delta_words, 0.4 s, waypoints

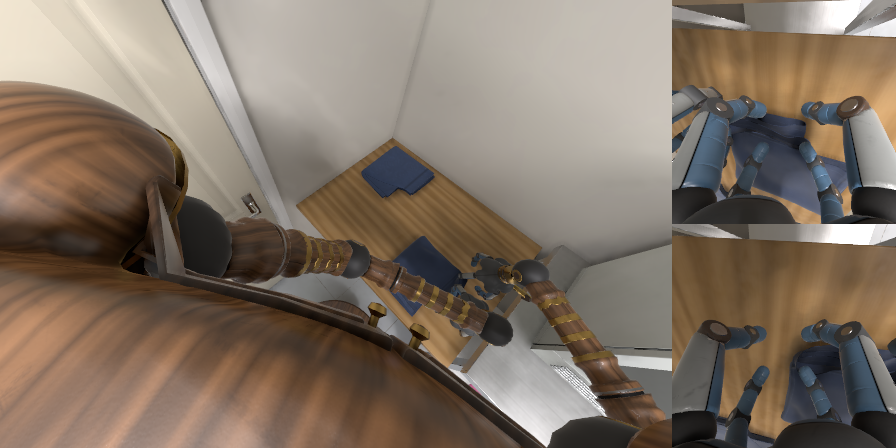R 572 919 218, 6 98 21, -100 6 0, 75, tips 0 -47 179, 47 0 179, 0 48 179, -47 0 179. L 459 919 100, 16 94 30, 3 30 -95, 75, tips 0 47 179, 47 0 179, 0 -47 179, -48 1 179. Base. Camera 971, 0 90 45, 100 0 0

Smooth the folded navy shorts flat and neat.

R right 2 up 27 near 1 tipnear 1 tipright 1 open 1t500500500i502500500m500500500r498500500 L right 1 up 28 near 1 tipnear 1 tipright 1 open 2t500501500i501500500m500499500r500499500 B500500500
